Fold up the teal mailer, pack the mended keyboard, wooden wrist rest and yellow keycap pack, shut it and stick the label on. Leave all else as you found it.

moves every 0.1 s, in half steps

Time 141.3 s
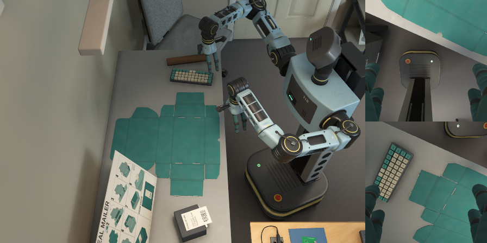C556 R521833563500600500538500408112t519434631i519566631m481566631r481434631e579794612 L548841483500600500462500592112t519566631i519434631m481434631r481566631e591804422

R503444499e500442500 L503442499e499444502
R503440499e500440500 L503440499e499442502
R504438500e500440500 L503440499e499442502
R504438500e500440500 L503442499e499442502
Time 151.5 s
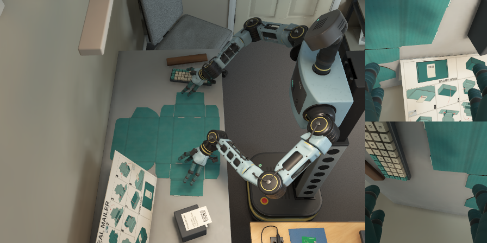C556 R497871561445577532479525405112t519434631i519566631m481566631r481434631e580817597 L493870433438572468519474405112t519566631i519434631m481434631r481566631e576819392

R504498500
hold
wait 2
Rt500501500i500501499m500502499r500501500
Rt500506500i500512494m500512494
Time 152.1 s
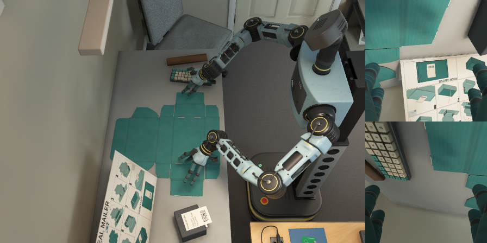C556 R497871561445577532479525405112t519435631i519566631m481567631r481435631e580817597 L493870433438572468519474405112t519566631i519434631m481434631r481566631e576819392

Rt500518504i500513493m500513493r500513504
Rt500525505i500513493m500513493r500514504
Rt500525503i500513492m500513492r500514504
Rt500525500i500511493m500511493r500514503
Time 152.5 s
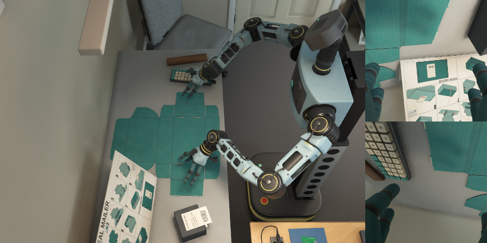C556 R497871561445577532479525405104t519462636i519582622m481582622r481448635e580817597 L493870433438572468519474405112t519566631i519434631m481434631r481566631e576819392

Rt500525497i500509494m500509493r500514502
Rt500524495i500507495m500508494r500514501
Rt500523493i500506496r500514501
Rt500522491r500514500
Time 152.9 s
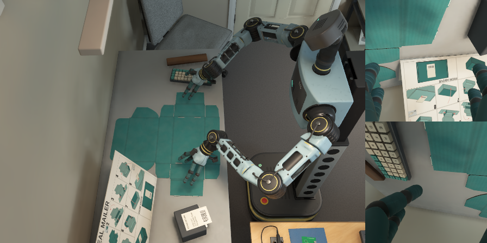C556 R497871561445577532479525405083t519492630i519591616m481592616r481464637e580817597 L493870433438572468519474405112t519566631i519434631m481434631r481566631e576819392

Rt500521489r500514499
Rt500519488r500514499
Rt500514490i500501499r500514498
Rr500514497
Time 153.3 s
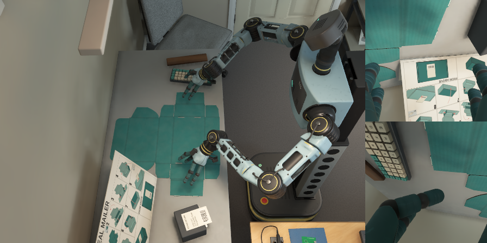C556 R497871561445577532479525405063t519514617i519592615m481592615r481480636e580817597 L493870433438572468519474405112t519566631i519434631m481434631r481566631e576819392

Ri500501498r500514496
R500500500r500514496 L501500498t500494500i500506500m500506500r500494500
R489508507r500513495 L489510495t500488500i500512500m500512500r500488500
R473522514r500513495 L471522486t500488500i500512500m500512500r500488500
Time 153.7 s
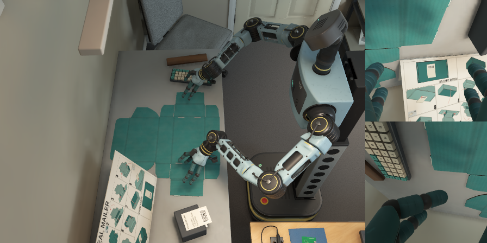C556 R496871561445577532479525405062t519516615i519594614m481592615r481496631e580817597 L493871432438572468519474405100t519558631i519442632m481442632r481558631e576819392

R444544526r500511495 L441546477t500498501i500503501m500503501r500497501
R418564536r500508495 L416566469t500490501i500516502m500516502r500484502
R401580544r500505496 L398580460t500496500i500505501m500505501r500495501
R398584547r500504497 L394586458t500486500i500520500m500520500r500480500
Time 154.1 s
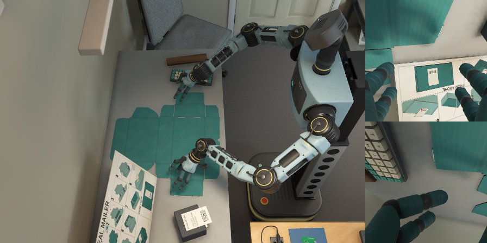C556 R483882567446578533479525406062t519516615i519594614m481592615r481505626e576820591 L479881428439572468519474405081t519549632i519452633m481452633r481548633e573822398

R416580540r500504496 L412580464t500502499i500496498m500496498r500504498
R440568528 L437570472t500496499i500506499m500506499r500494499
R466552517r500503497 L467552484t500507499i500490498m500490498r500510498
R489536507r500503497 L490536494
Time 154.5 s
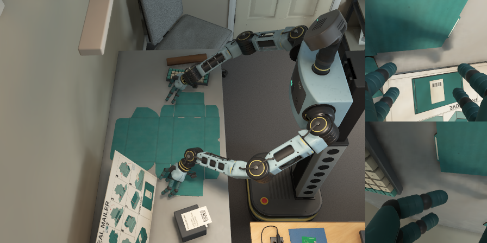C556 R473892571446577532479525405062t519516615i519594614m481592615r481508622e571823581 L469892423439572468519474405079t519549631i519453632m481453632r481547632e568824410

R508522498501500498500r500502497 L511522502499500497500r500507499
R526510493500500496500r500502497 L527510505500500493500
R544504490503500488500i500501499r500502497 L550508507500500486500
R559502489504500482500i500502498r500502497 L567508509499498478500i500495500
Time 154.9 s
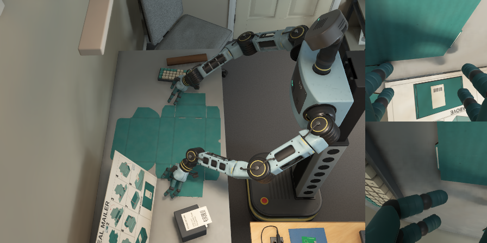C556 R477894571448579533479526406062t519516615i519594614m481592615r481511619e572824580 L473893424441574468518474405084t519552631i519452631m481448631r481551631e569825409

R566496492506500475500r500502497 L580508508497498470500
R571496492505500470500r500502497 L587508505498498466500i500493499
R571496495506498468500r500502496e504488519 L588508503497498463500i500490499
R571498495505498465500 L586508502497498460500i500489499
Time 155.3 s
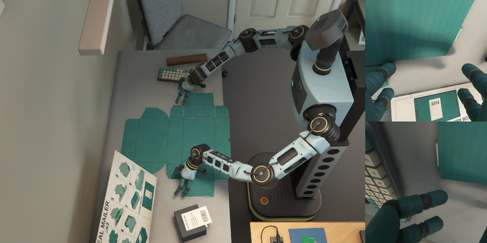C556 R488894570460585535484531406061t519516615i519593614m481592615r481513615e574824585 L485893425455583467515471405082t519552631i519454632m481448631r481551631e572825404

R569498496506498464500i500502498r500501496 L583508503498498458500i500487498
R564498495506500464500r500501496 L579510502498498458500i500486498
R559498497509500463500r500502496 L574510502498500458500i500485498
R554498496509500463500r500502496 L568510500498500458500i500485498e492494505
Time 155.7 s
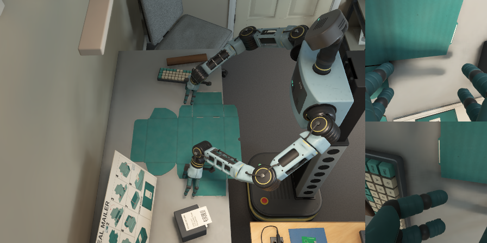C556 R498894570476590537490536407061t519516615i519593614m481592615r481515610e574822587 L497893425473590467510468406084t519552631i519452631m481448631r481551631e573824401

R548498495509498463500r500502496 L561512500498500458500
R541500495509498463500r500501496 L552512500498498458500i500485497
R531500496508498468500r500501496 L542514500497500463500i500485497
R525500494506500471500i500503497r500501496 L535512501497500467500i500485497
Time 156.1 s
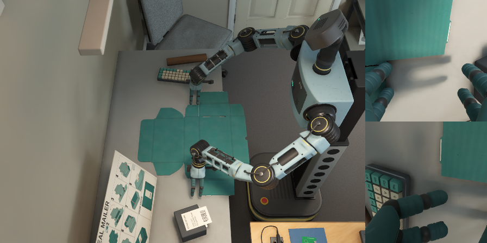C556 R504893570492591540498540408060t519516615i519592615m481592615r481517606e572821584 L504894425492594467504467406086t519552631i519450631m481448631r481551631e571823402

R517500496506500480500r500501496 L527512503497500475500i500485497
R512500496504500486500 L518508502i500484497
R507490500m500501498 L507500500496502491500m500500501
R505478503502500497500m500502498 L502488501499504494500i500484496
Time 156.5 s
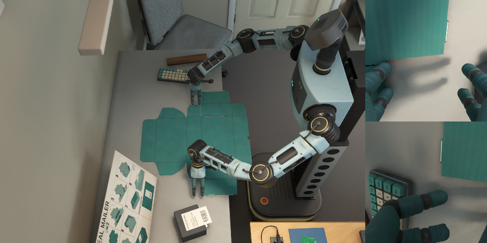C556 R506893570499591542500542409060t519516615i519592616m481593614r481517603e571821582 L506894425499594467502467406088t519552631i519448632m481447630r481551631e570823404

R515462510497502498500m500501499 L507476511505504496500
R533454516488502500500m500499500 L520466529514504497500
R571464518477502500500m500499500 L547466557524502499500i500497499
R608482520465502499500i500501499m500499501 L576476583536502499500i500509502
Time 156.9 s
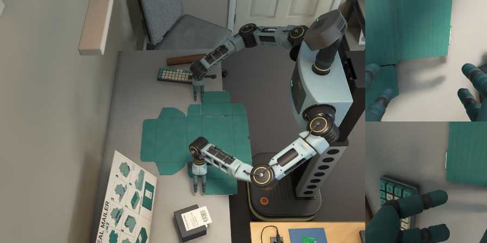C556 R511887572500594535500535406063t519516615i519595612m481591616r481517602e574819589 L510890431500597475500475403099t519552631i519437629m481448631r481551631e571822402

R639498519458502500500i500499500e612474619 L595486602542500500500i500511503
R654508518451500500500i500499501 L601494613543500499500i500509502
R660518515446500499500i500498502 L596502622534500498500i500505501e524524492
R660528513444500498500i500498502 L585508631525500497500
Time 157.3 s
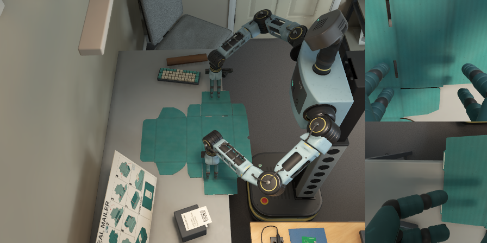C556 R534889574499599510500510401062t519516615i519594614m481592615r481517602e593815608 L524889449499600495499495400089t519552631i519447631m481448631r481552631e577826396

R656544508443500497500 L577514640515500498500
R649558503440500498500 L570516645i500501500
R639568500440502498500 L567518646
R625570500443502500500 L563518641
